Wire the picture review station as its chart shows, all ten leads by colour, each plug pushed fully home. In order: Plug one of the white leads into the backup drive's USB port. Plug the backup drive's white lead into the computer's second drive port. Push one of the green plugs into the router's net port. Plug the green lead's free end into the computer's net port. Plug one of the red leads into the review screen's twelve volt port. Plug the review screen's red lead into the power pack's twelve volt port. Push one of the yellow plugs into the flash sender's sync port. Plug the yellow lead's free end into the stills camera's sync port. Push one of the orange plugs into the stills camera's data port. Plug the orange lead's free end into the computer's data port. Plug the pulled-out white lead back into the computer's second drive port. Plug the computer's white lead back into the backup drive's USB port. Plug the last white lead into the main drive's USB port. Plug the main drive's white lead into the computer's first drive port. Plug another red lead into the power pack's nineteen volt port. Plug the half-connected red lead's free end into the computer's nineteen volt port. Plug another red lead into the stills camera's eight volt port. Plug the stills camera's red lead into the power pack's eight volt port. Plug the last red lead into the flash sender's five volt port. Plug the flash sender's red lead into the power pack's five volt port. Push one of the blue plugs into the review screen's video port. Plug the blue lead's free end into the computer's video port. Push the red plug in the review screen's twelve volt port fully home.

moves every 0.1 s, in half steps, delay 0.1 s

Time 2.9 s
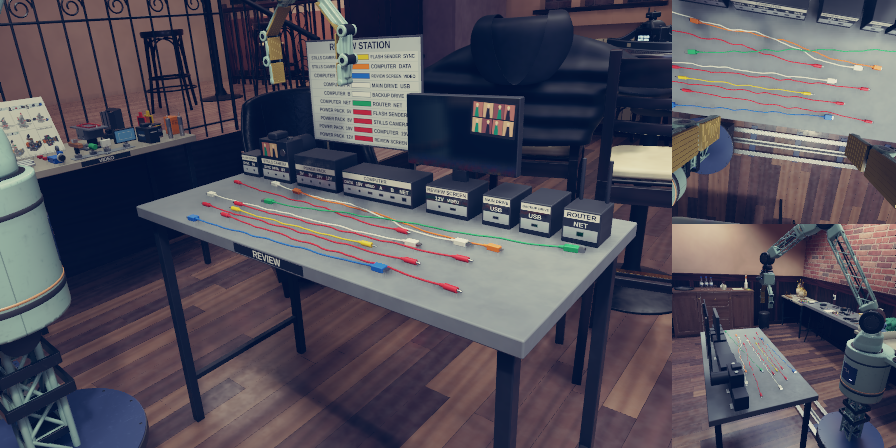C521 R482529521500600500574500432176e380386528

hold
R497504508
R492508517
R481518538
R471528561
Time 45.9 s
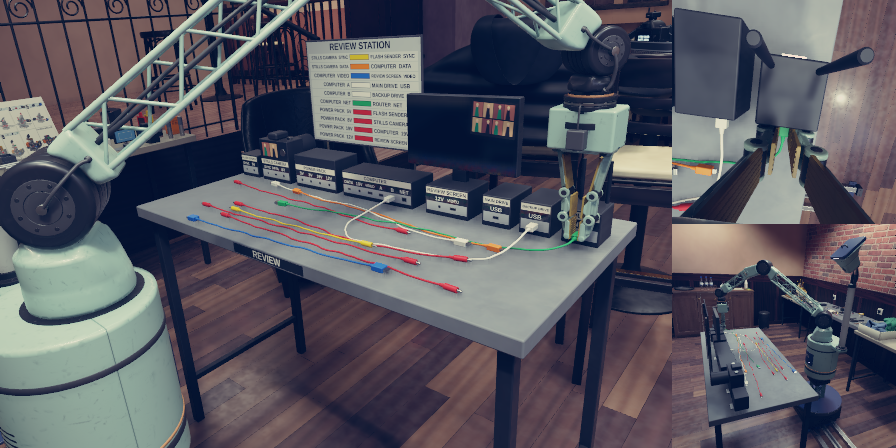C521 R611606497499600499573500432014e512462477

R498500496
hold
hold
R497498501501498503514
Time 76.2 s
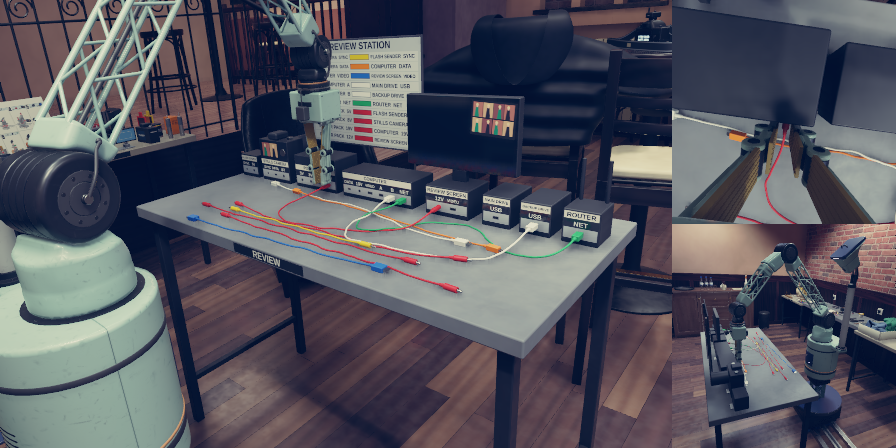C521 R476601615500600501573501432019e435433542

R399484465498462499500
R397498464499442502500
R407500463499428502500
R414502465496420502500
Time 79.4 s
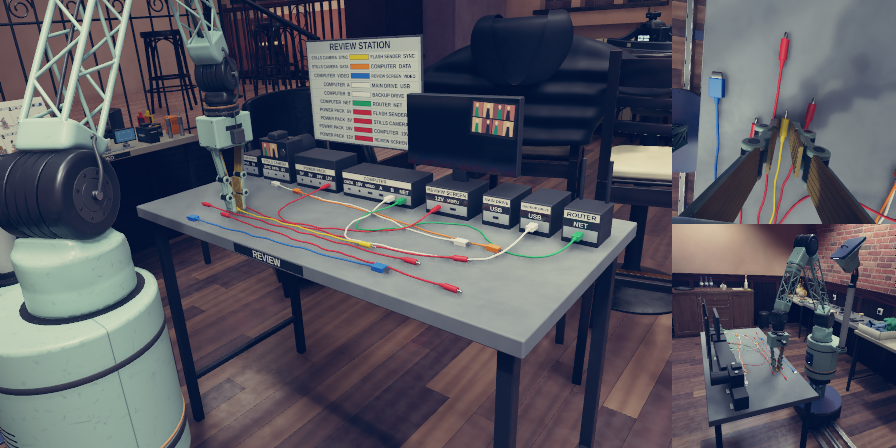C521 R420611594499600500566500575017e406422539

hold
hold
hold
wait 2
R500488500
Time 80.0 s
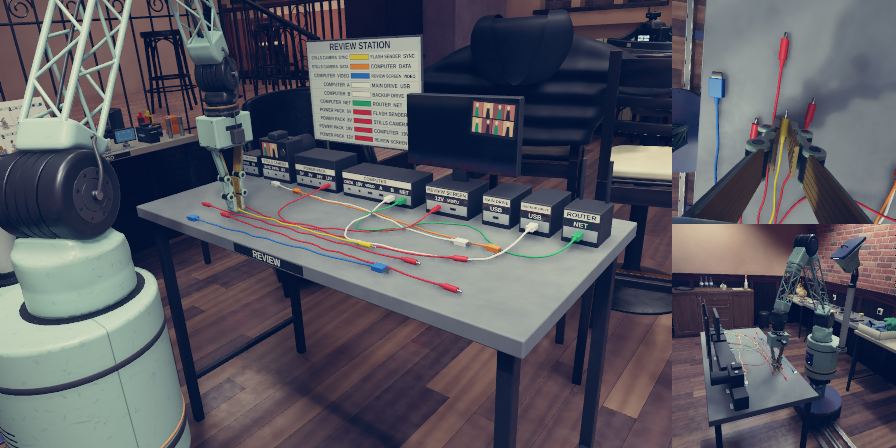C521 R420611594499600500566500575011e406422539

R500474500500502500500
R499452509500506500500
R496442526500516500500
R488454556499536502500
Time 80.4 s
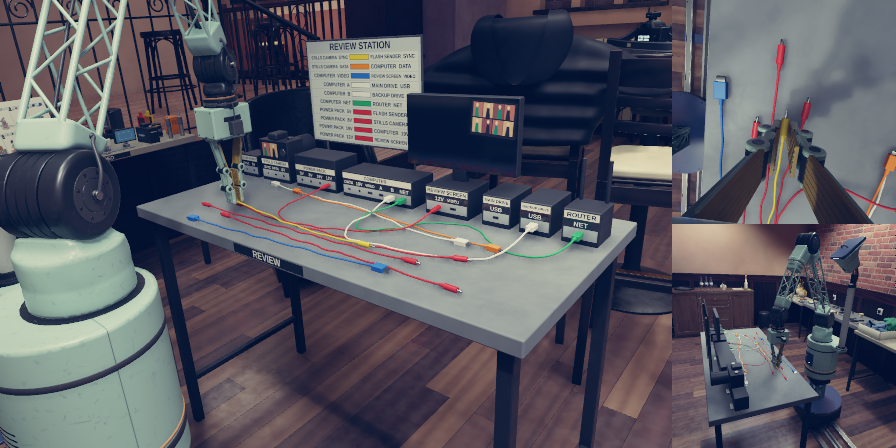C521 R420602596500600501571500571011e404418533

R483480588497554501500
R481498606497562501500
R480502608500566500500
R478502607504566500500
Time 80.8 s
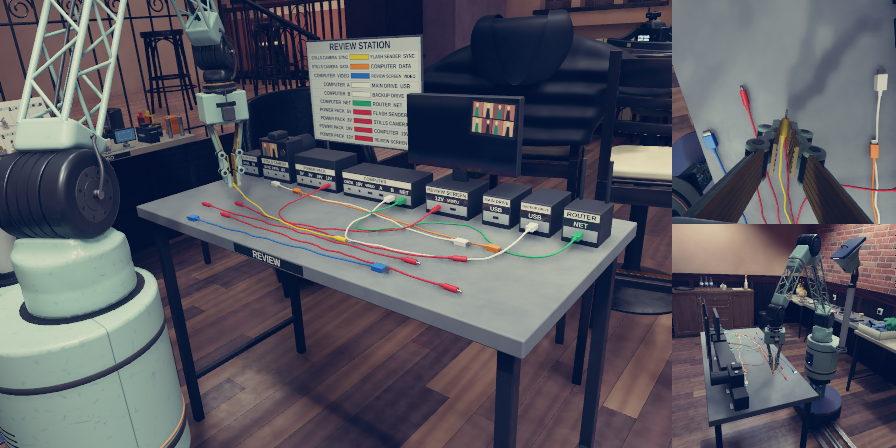C521 R416599616500600498594501533011e401424543

R477504608506566499500
R478502607506566499500
R478504607504566500500
R479504605504566500500
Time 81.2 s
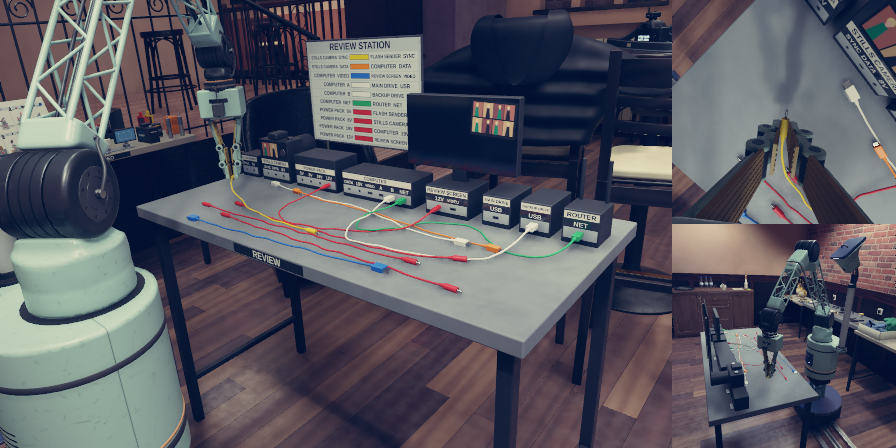C521 R411599639500600498599500483011e398434556

R479504605504564500500
R479504605504562500500
R483508603506556499500
R488516594506540499500
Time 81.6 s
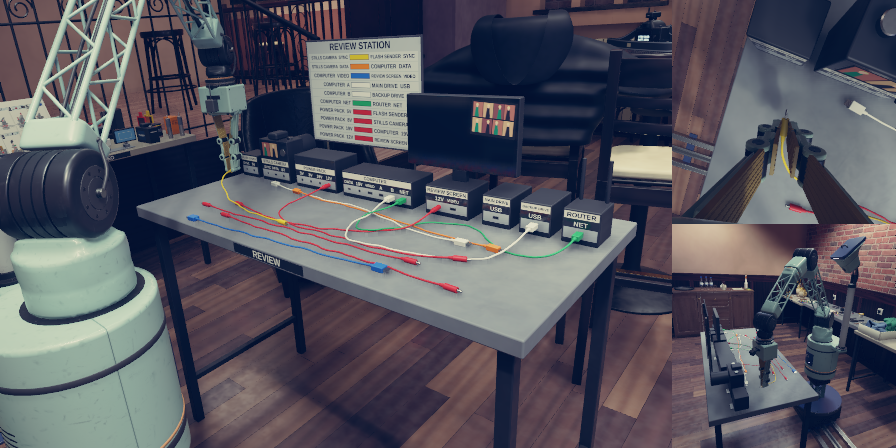C521 R407599662500600497581499441011e396446569

R492522585506526501500
R497526569506512501500
R502526553
R503522533
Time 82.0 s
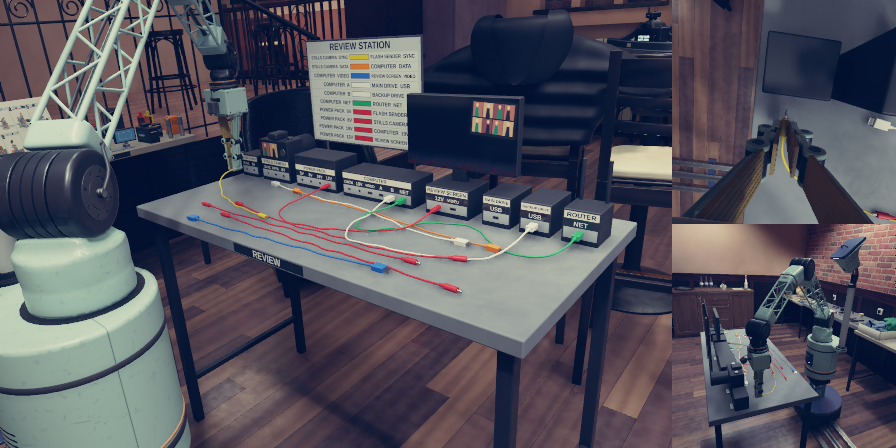C521 R406604677499600498573499432011e396458578

R505516518
R503508507
hold
hold
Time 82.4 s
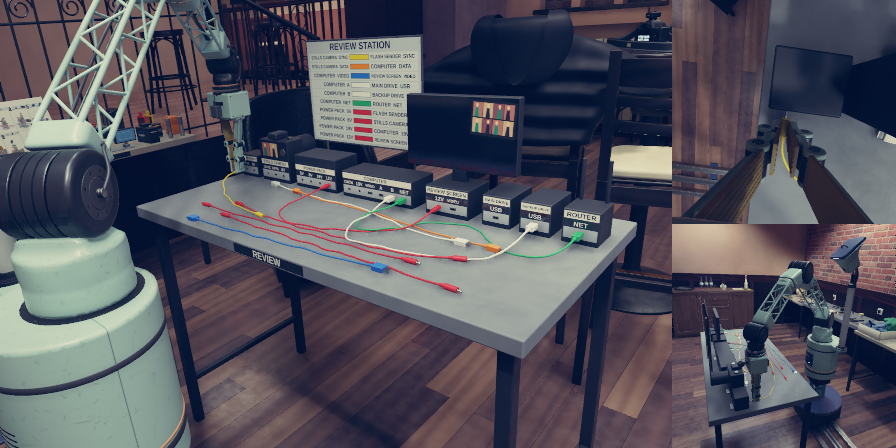C521 R407606679499600500573501432011e397459580

hold
R502500504
R507500507
R511502509
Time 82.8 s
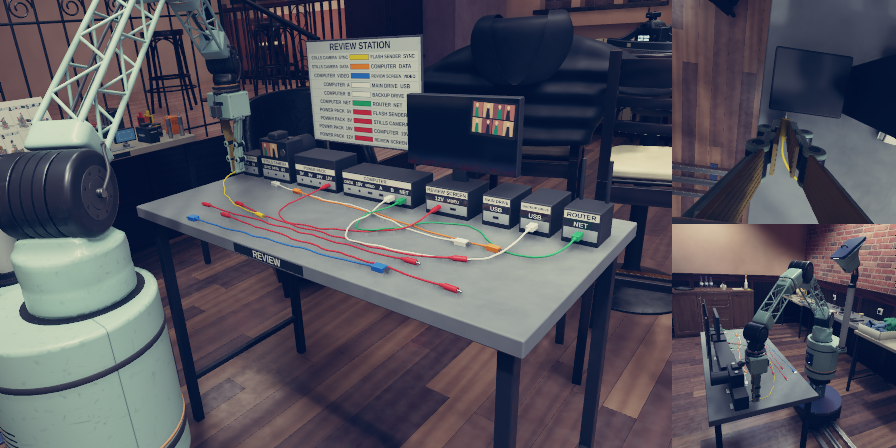C521 R408606680500600500573500432011e397460580

R508502510
R508500510
R510500511
R510500511
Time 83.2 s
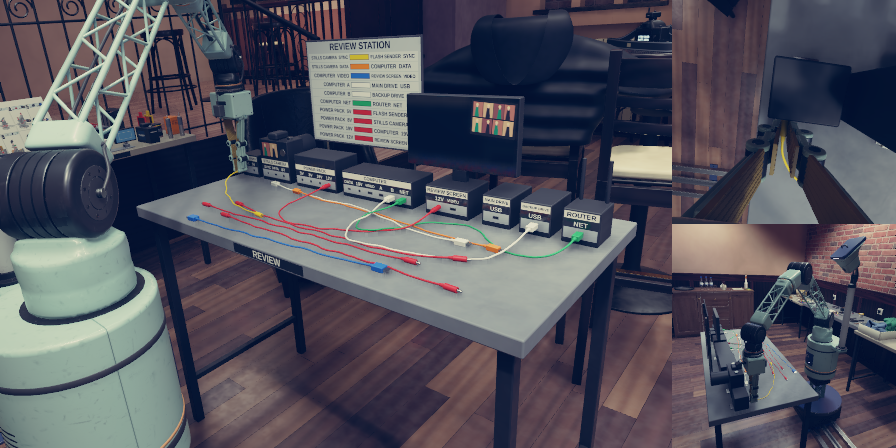C521 R409606682499600500573500432011e398462581

R510500511
R513500513
R514500516
hold
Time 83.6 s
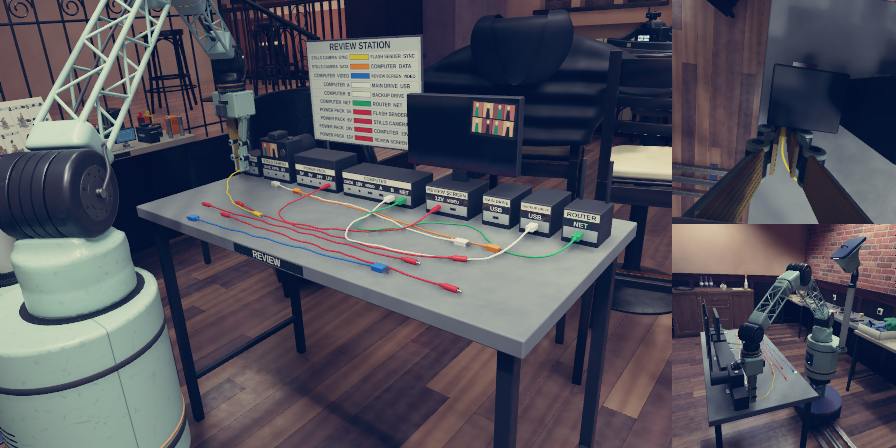C521 R411606683498600499573500432011e399463582

hold
R502502504
R498500496
R498500496
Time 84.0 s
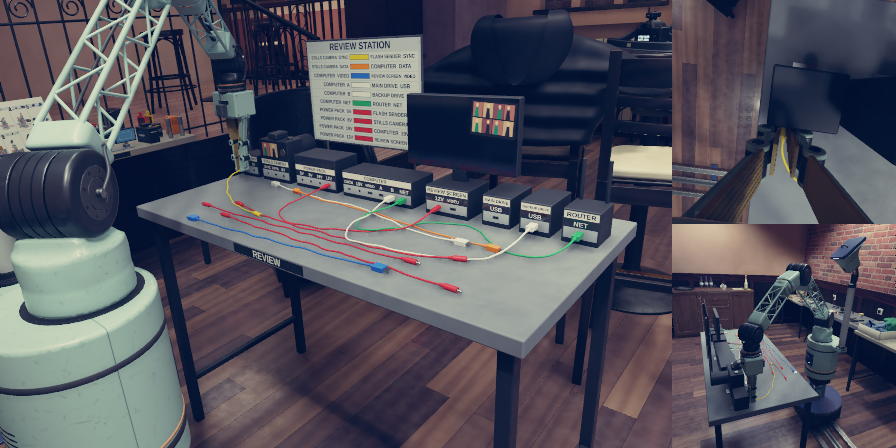C521 R410606683499600501573501432011e398462581

hold
hold
R499500497498502499514
R499500497500502500508
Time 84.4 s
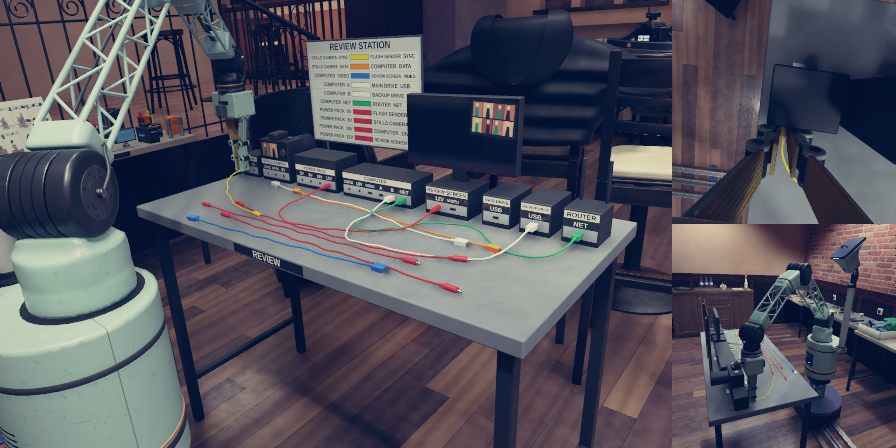C521 R410606683500600500573500432012e398462582

R499500497500500500500
hold
hold
hold
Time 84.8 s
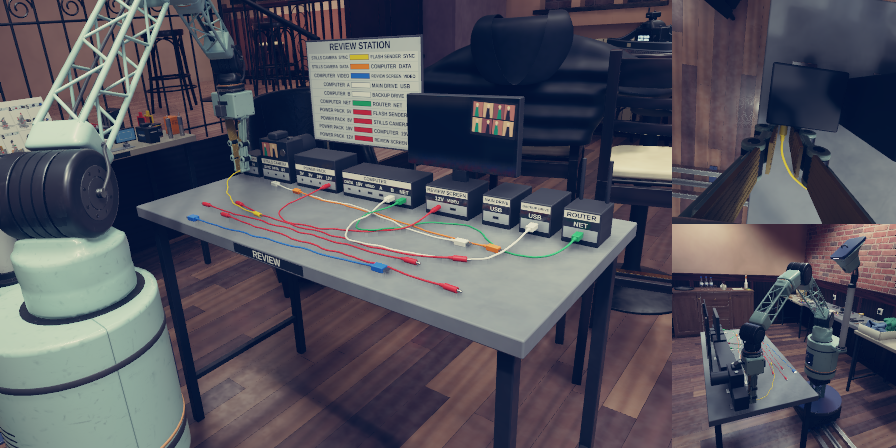C521 R410606682500600500573500432019e398462581

R498492499
R498480499
R496468481
R491464450
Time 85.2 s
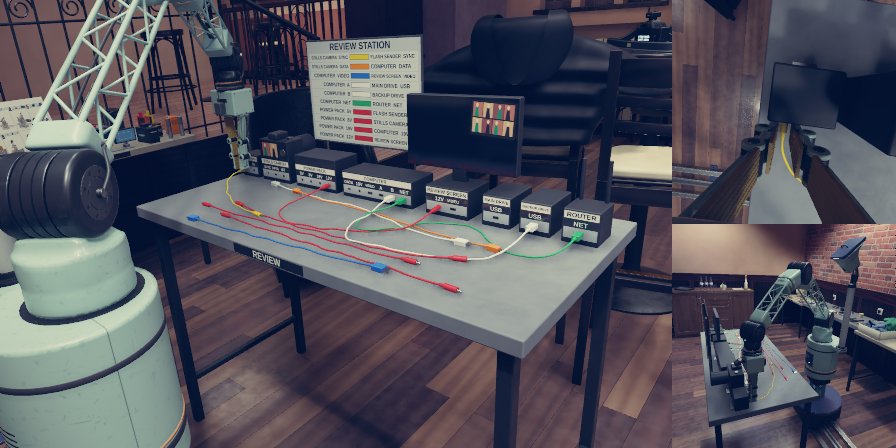C521 R410603681500600500573500432019e398459579

R494468416500500500540
R502478391500500500540
R517488379497500501540
R531488375497500501540
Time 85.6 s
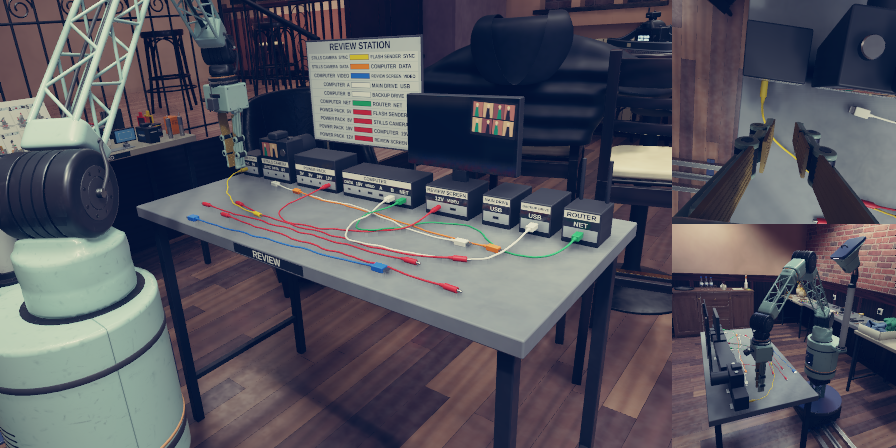C521 R410598659500600502573501432045e398442564

R540488376494500501540
R541486377494500501540
R544488381494500501540
R543486378493500500540
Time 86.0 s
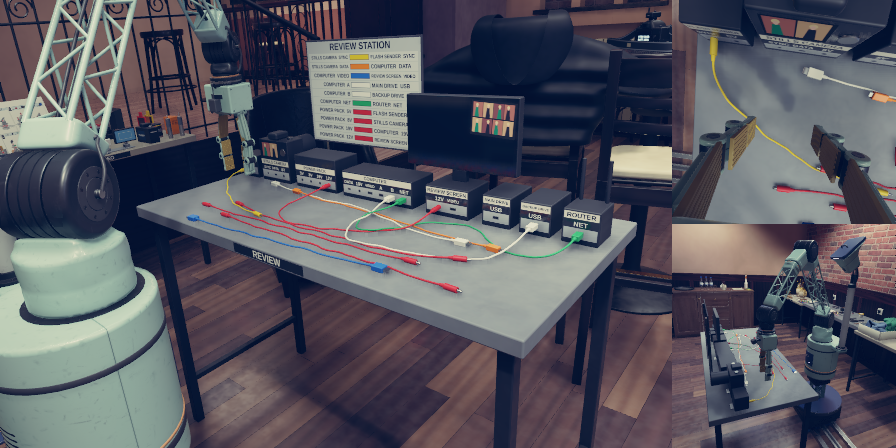C521 R419595632499600503573502432102e402428548

R542486380494500499540
R543488378494500499534
R543486378
R542488380
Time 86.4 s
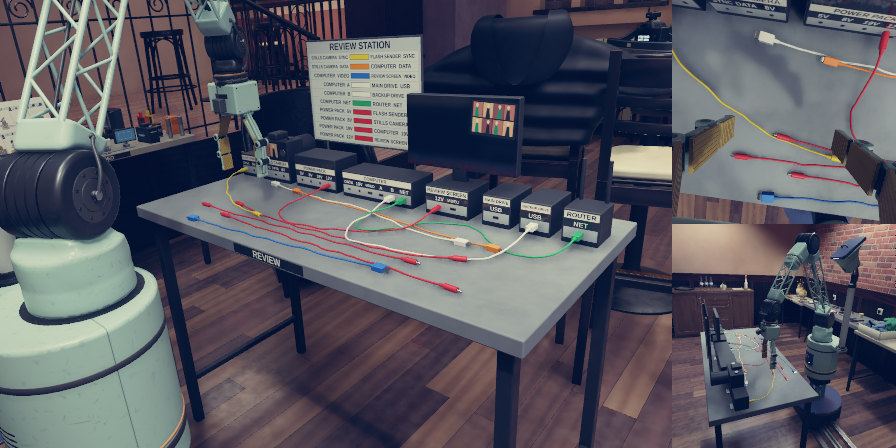C521 R428592606500600503573502432151e406417531

R540488383
R538490394
R533490410
R527492427
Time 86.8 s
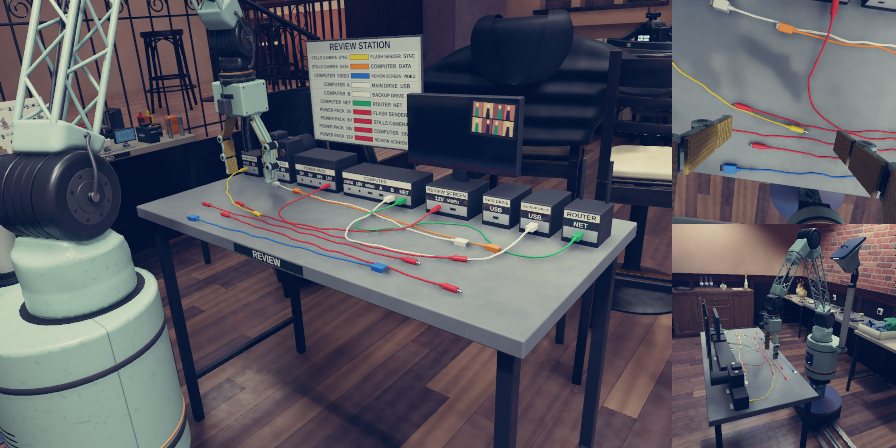C521 R436590583499600503573502432151e410410516

R518496448
R513498468
R508498484
hold
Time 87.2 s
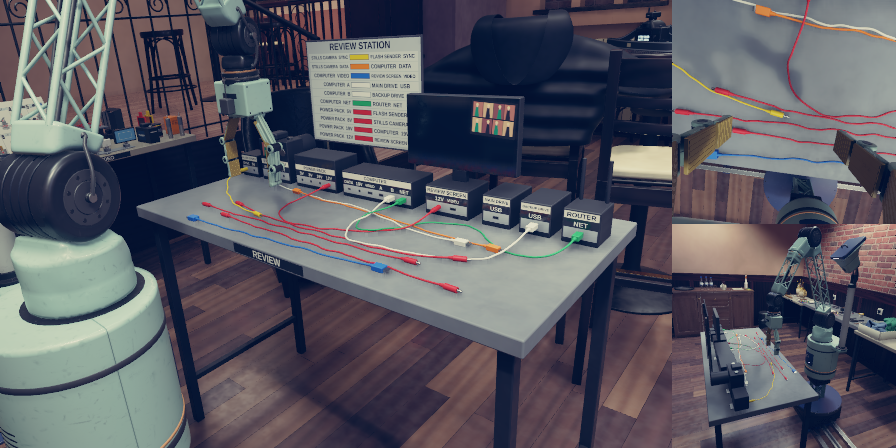C521 R439589575500600501573501432151e410408511

hold
hold
hold
R499502502500508500460
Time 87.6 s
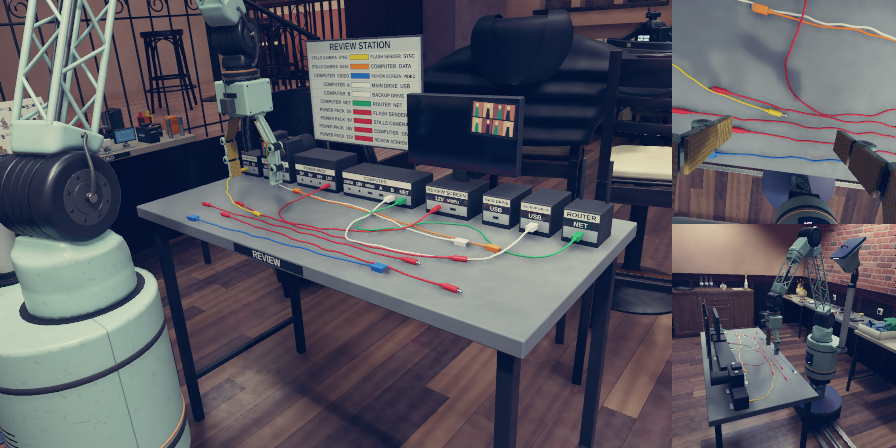C521 R439589575500600500573500432151e410408512

R499504502500520500460
R497508505500538500460
R497512508500554500460
R496516510500568500460
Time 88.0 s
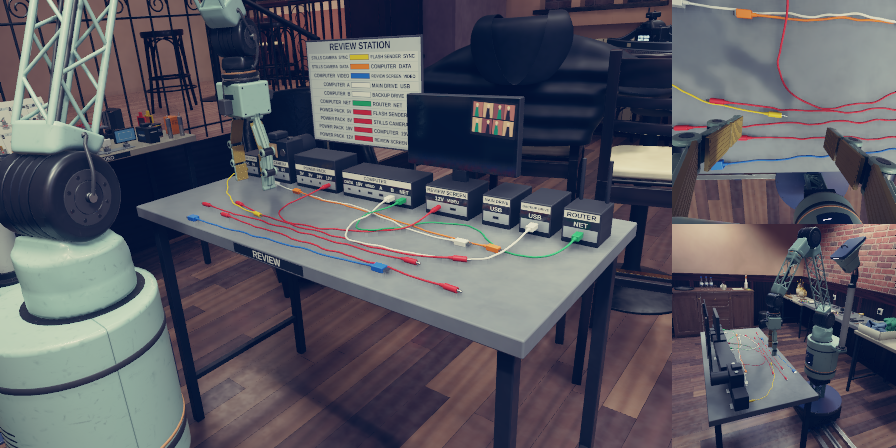C521 R438591576500600500552500415111e411409514

R495516511500574500460
R495516511500576500460
R495516511500576500500
R494516510500576500500
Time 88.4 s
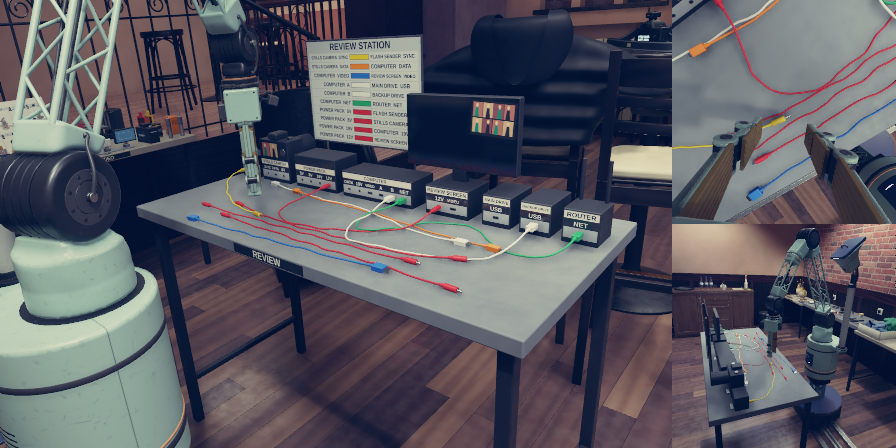C521 R437594578500600499497499400056e411412518

R494516510502578501500
R495516508502574501500
R495514508500568500500
R495512508500558500500
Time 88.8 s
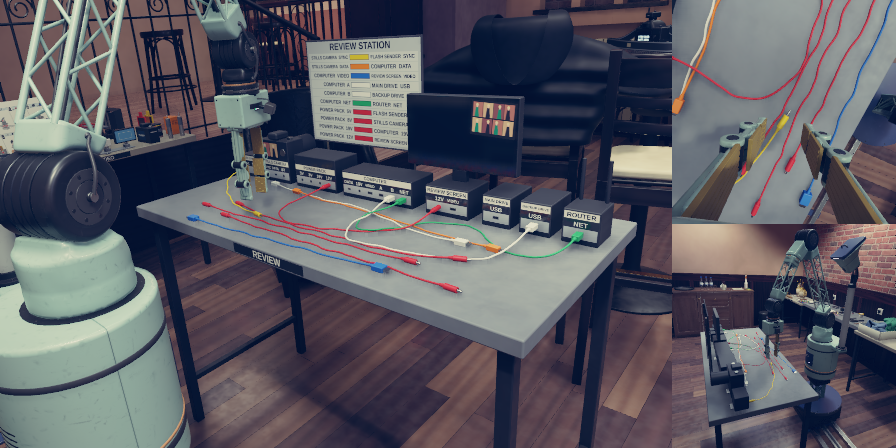C521 R436598580500600499444499417056e412414522

R499510506500546500500
R500506504503532499500
R498504503503520499500
R498502499500510500500
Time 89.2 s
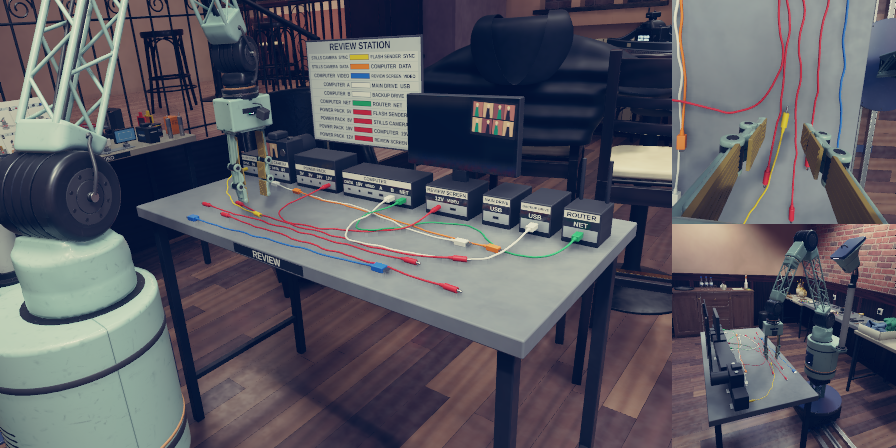C521 R436599581500600500424500435056e412414524

hold
R500500500
hold
R500500500500500500463
R500510500
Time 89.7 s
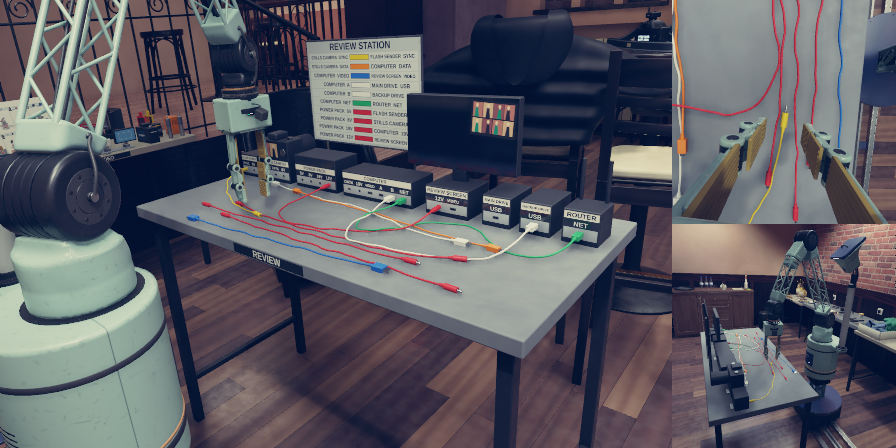C521 R436599581500600500423500436056e412415524

R498522499
R497538501
R497546501
R500540500
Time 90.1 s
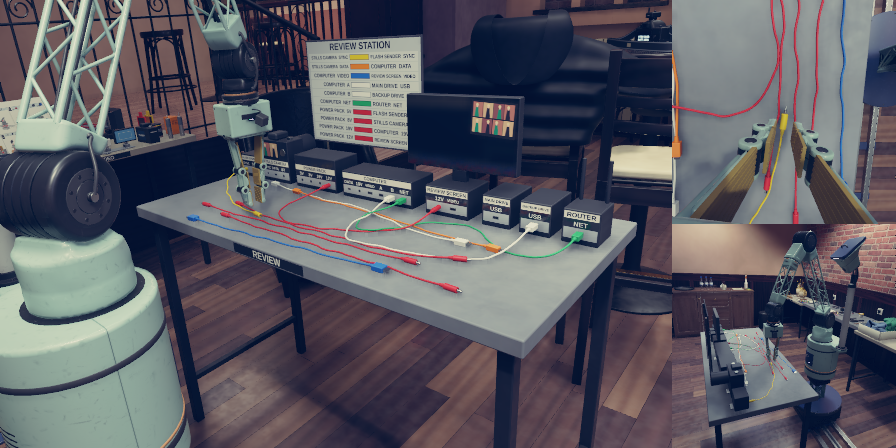C521 R435605581500600499423499436019e414418530

R499526497
R500514500
hold
hold
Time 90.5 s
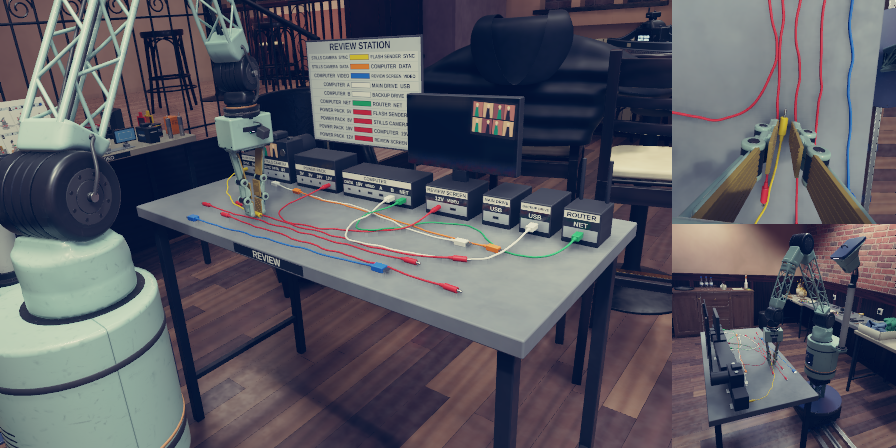C521 R435611581500600499423499436019e416420533

R498500499500500500481
hold
R500500500
hold
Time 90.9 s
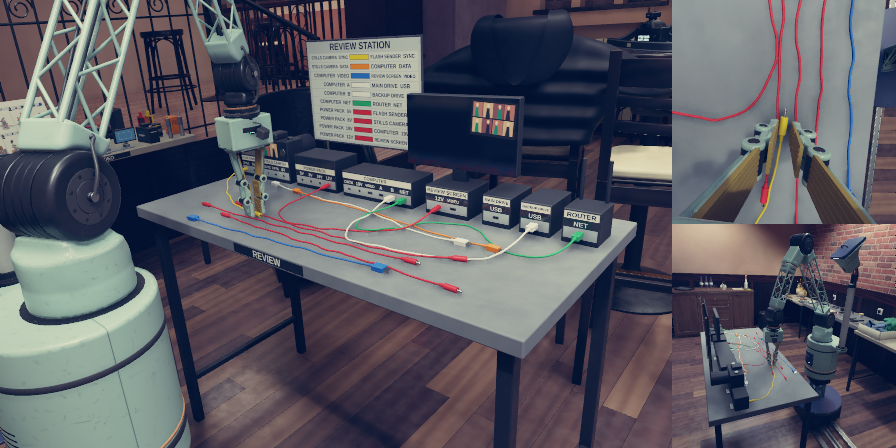C521 R435611581500600499423500436013e416420533

hold
hold
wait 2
R500488500
R500472500500498500500
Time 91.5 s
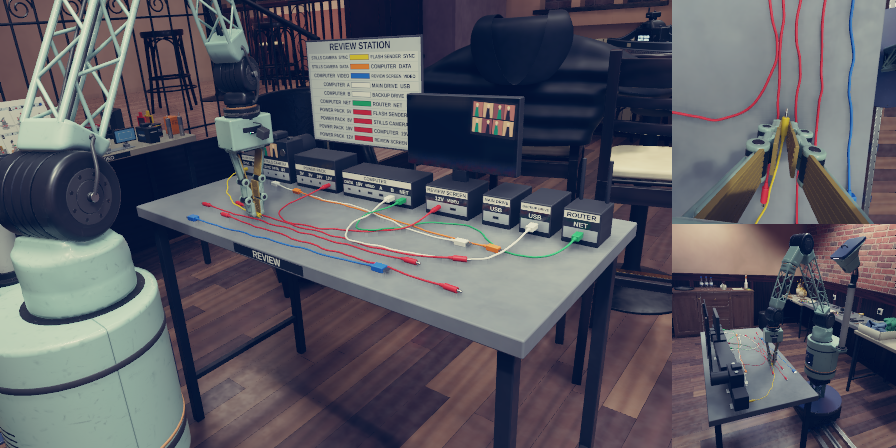C521 R435611581500600499423499436011e415420532

R498450511500492500500
R497440527500482500500
R493456552500462500500
R491480579500442500500
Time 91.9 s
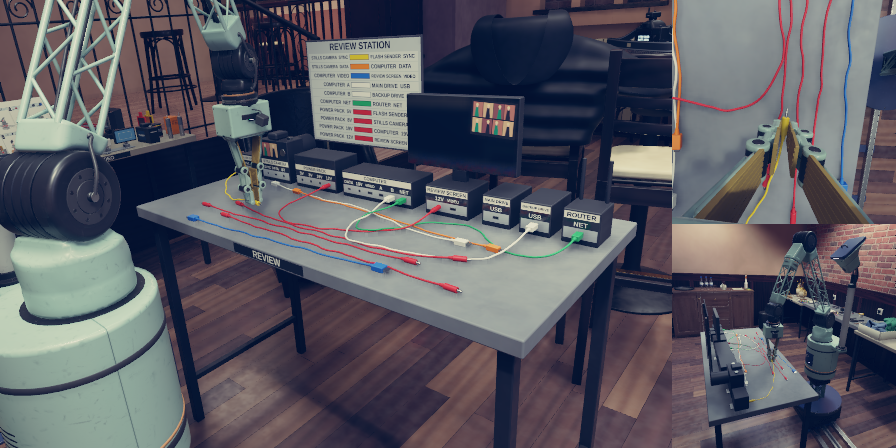C521 R435600585500600500430500429011e411416527

R487498593499434502500
R486502595500432500500
R487504596504432500500
R488502594504432500500
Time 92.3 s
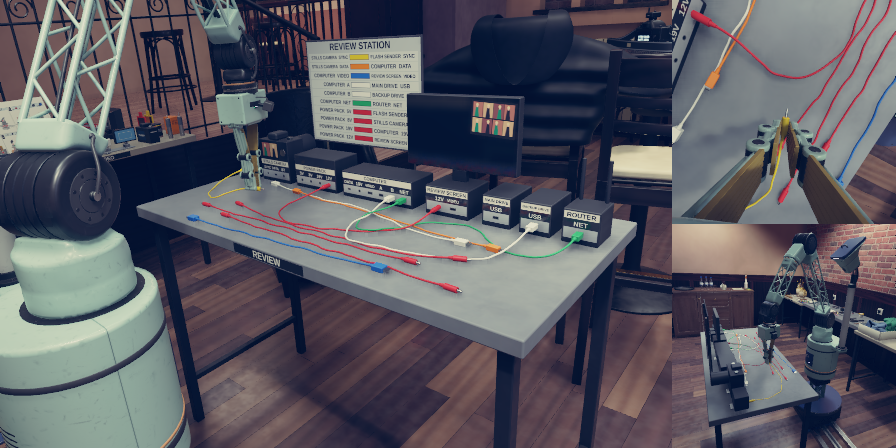C521 R432599605500600498473498404011e409422538

R489502592504432500500
R487504593504432500500
R487504593504434500500
R487502593503434502500
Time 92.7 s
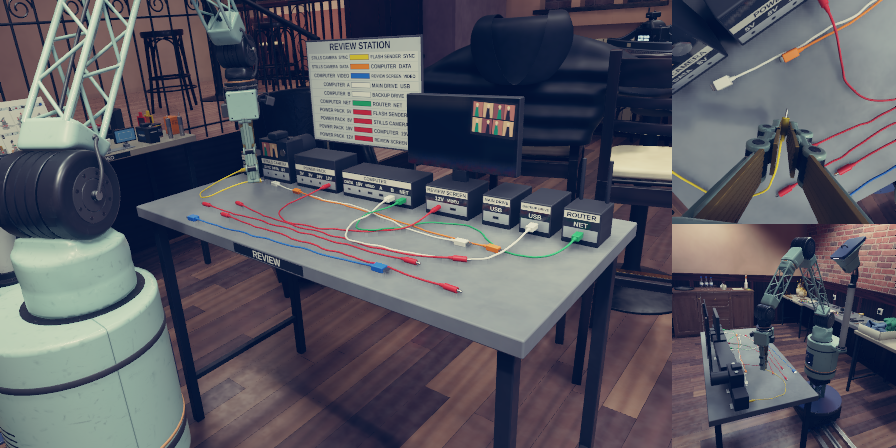C521 R429599625500600498524498403011e408430549

R489502592503434502500
R488506594504438500500
R490514591504452500500
R494520586504468500500
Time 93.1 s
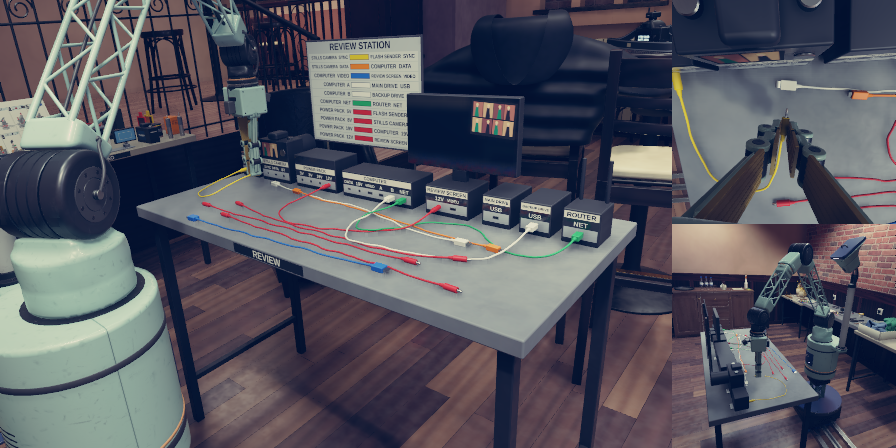C521 R427600645500600498566499425010e407440561

R499526570504486500500
R500526552
R503522533506500499500
R504514517
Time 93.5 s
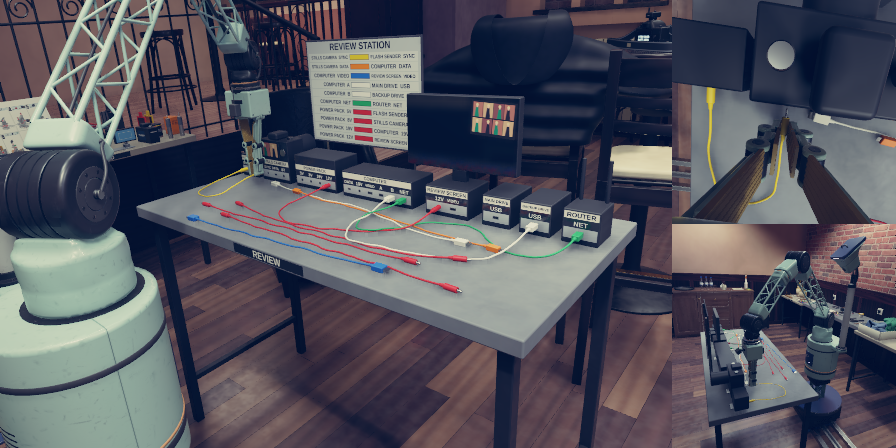C521 R427605659500600498573499432010e407449569

R504508505
R502502501
hold
hold
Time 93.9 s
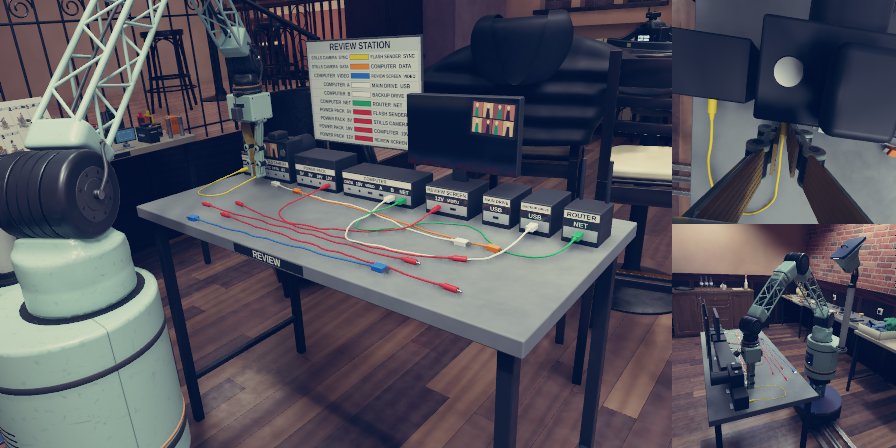C521 R427606660500600500573500432010e408449569

hold
R504500505
R507500507
R509500508
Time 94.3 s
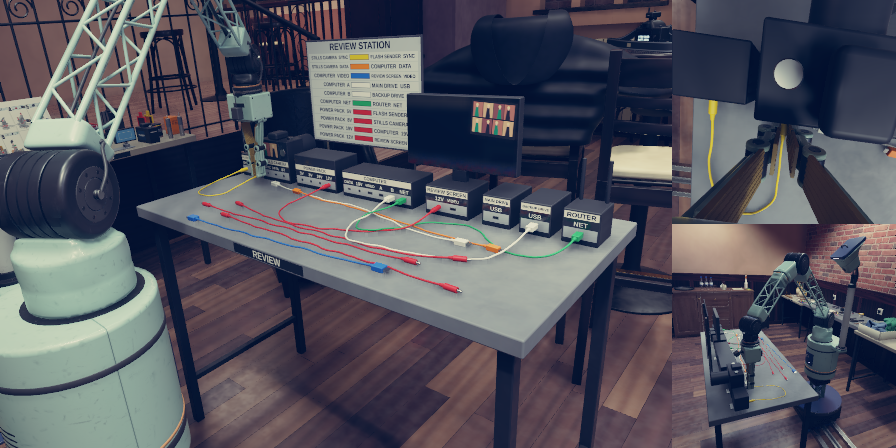C521 R428606661500600500573500432011e408449570

R508500510
R510500511
R510500511
R510500511
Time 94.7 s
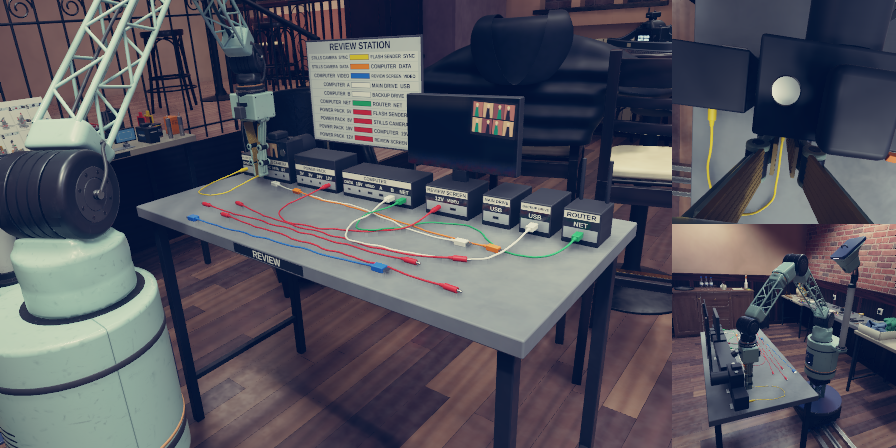C521 R429606663500600499573500432010e409451571

R510500511
R513500513
R514500516
hold
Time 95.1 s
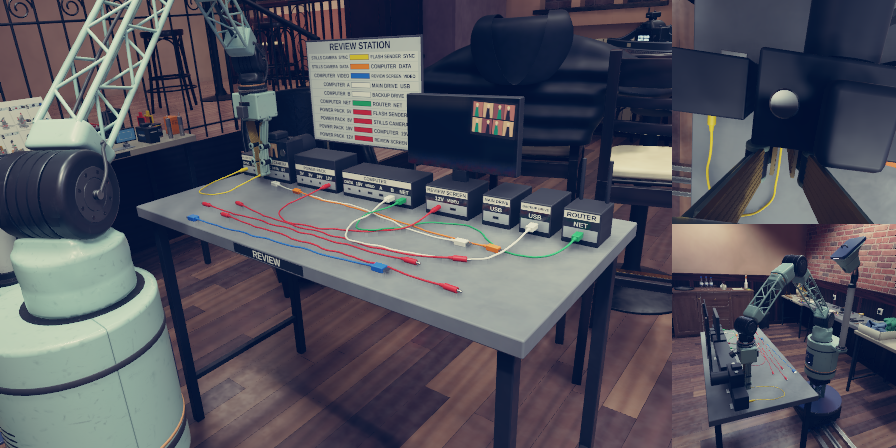C521 R431606664499600498573500432010e410453572

hold
R502502504
R497500498
R498500496
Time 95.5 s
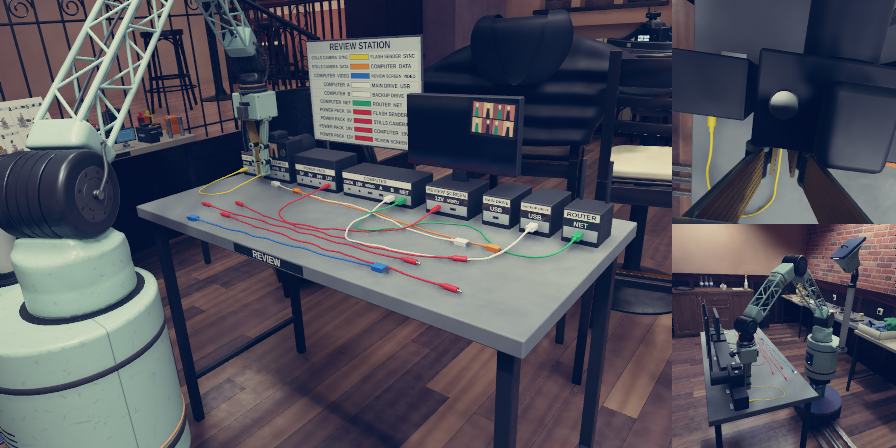C521 R430606664500600500573500432010e409451571

hold
hold
R499500497500502500514
R498500496500502500508
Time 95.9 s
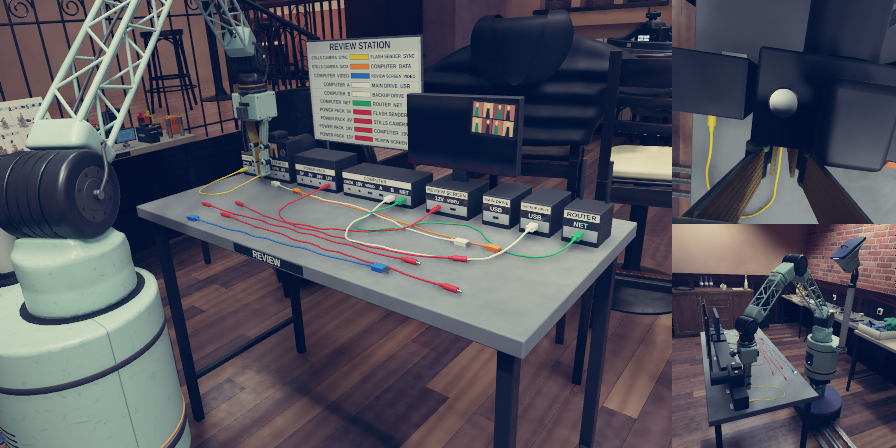C521 R430606664500600500573500432010e410451571

hold
hold
R500494500
R499482497
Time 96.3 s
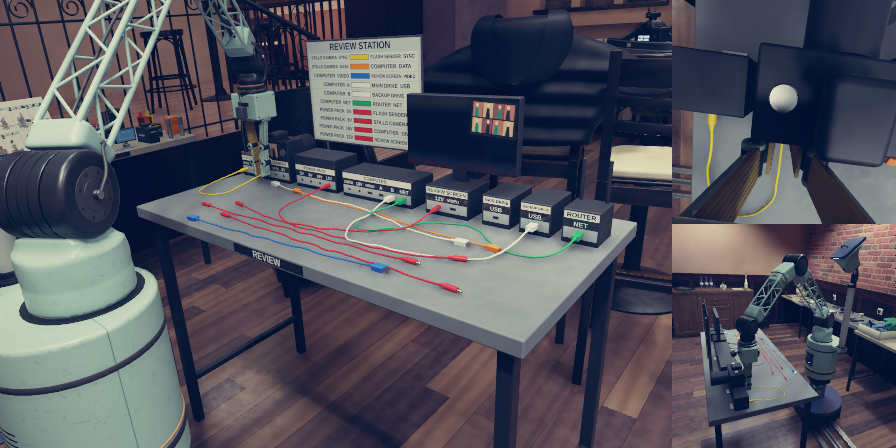C521 R430606663500600500573500431019e409451571

R497468479
R493462451
R497468425500486500537
R513486411500460500500
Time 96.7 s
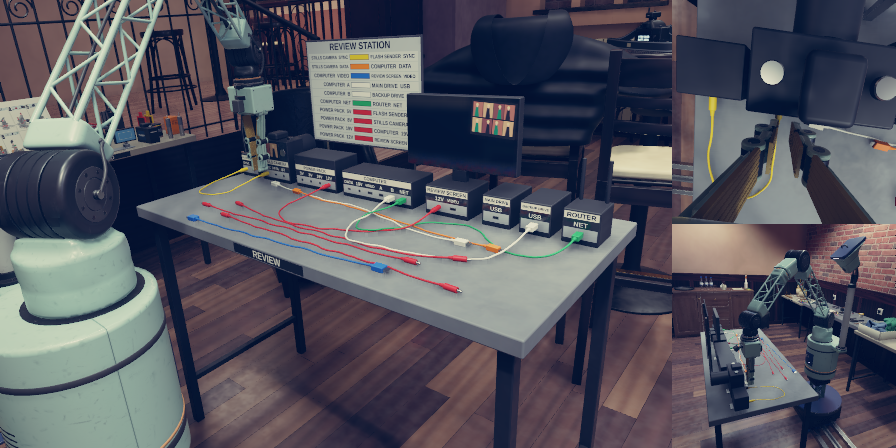C521 R429599654500600501576500435019e408442562

R529498419497442501500
R538502439497432501500
R542502456496428500500
R543502461496428500500
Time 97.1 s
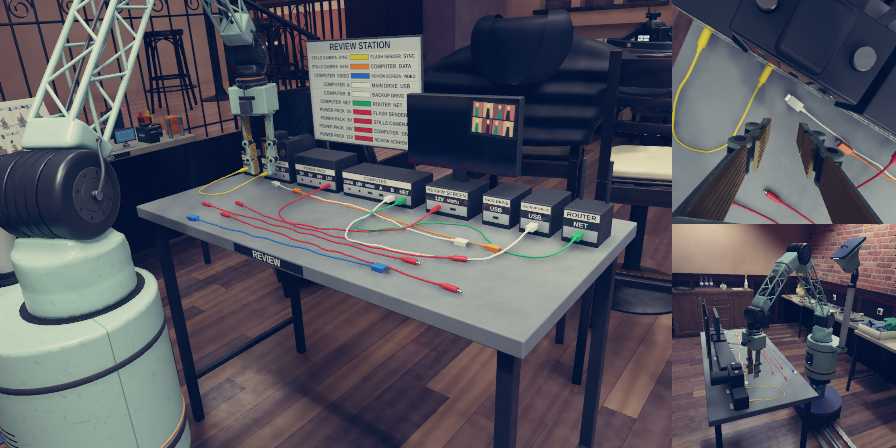C521 R437599640500600502598500478056e412435554

R542502463496428500500
R543500461498428499500
R542500460498430499500
R545500458498432499500
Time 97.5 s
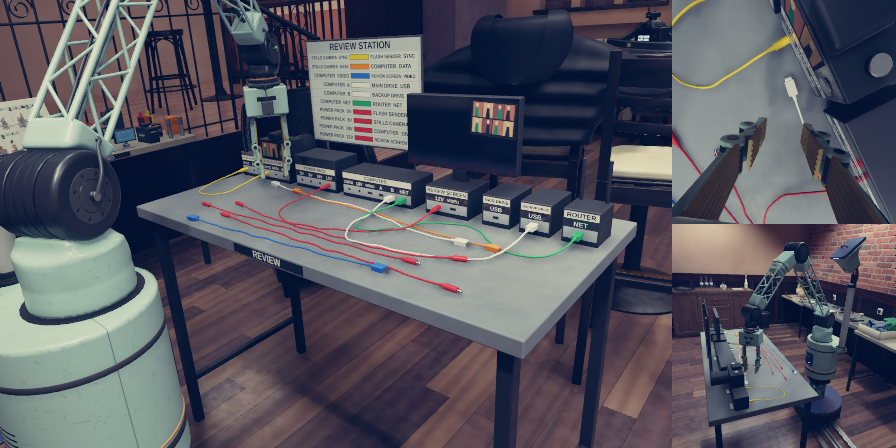C521 R446599631499600501595500532056e418433550

R548502461498438499500
R552502462498456499500
R549500467498474499500
R538500477498488499500
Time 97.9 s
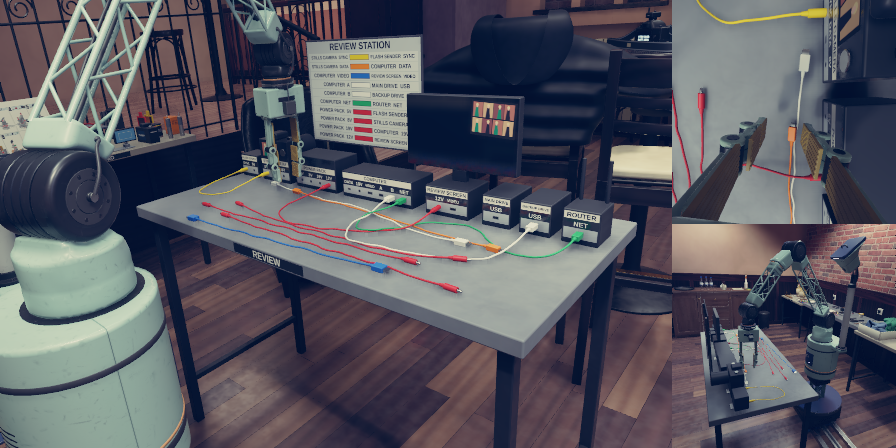C521 R457599623499600500578501563056e424432546

R523500486
R511500493
hold
hold
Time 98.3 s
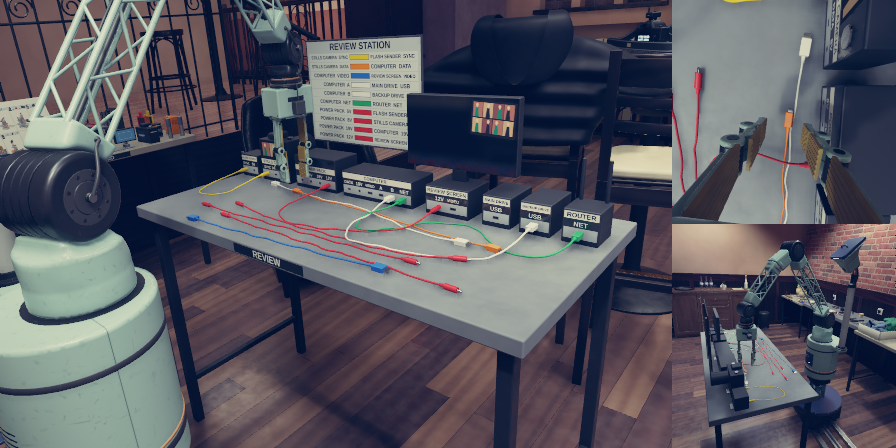C521 R460599621499600500577501564056e426431545

hold
R501514506501498498469
R502528508501496498500
R502542508498494499500
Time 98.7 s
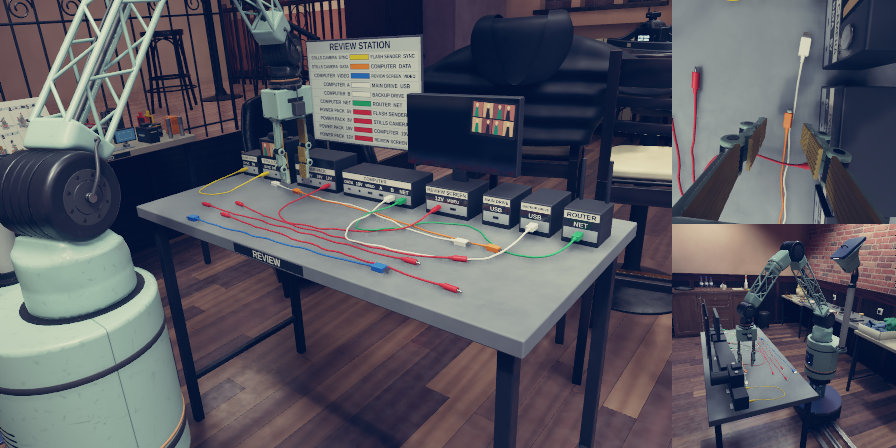C521 R460602622500600500576500565048e426433547

R501546506500494500500
R501538506
R500524500
R500510500501500498500
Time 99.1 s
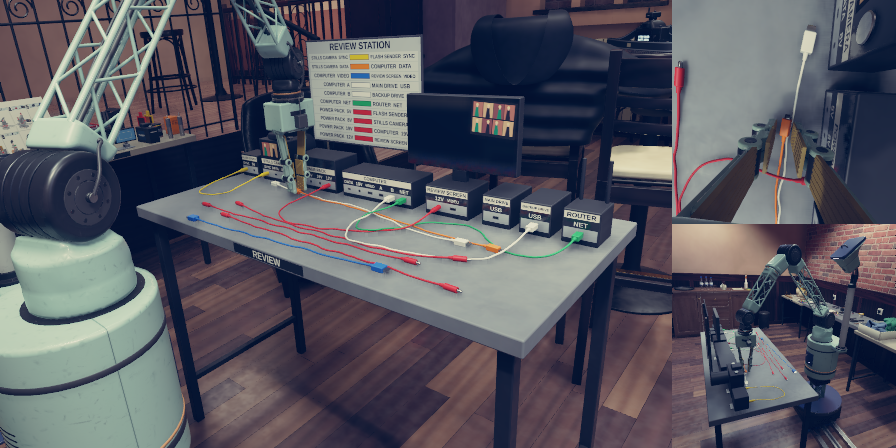C521 R460610623500600500574500567025e428438551

R500504500
hold
R500500500500500500475
hold
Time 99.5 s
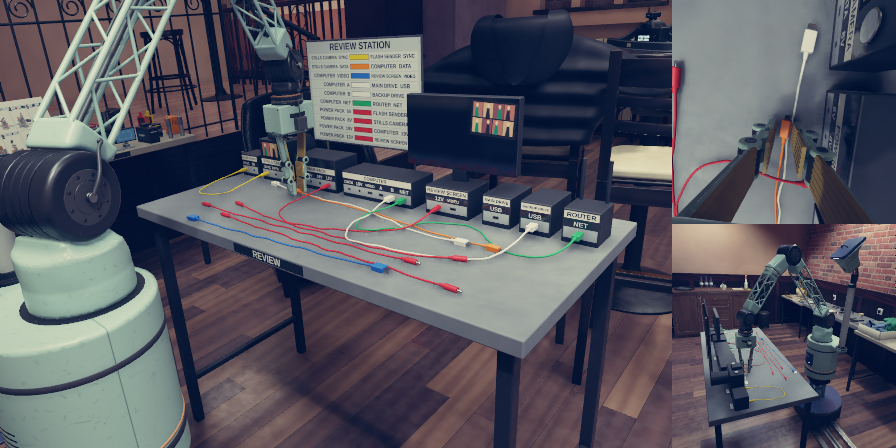C521 R460611623500600500574500567025e428438552

hold
hold
hold
hold
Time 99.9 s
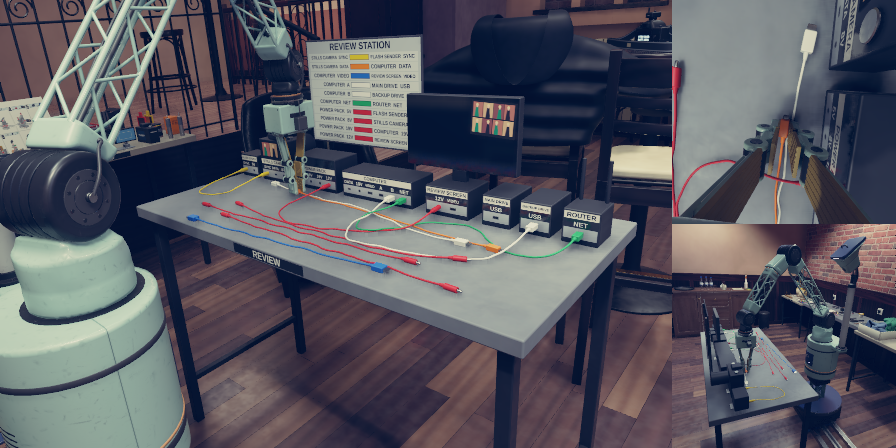C521 R460611623500600500574500567014e428438551

hold
hold
R497494501
R492486502
R475488506
